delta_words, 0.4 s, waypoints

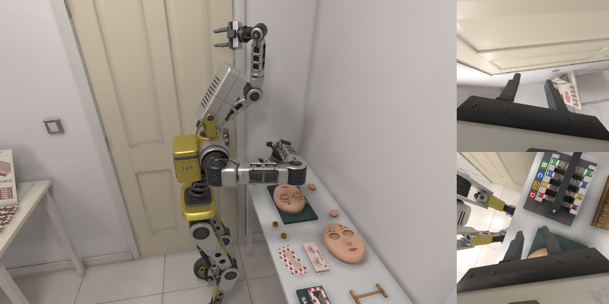R 190 833 1203, -28 91 32, 74 -1 68, 38. L -59 174 1342, -89 15 43, -1 94 -33, 50. Base. Camera 960, -2 51 86, 100 3 0

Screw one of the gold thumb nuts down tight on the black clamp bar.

R right 4 down 8 near 137 tipnear 8 ccw 23 tipright 10 L right 0 B500500500
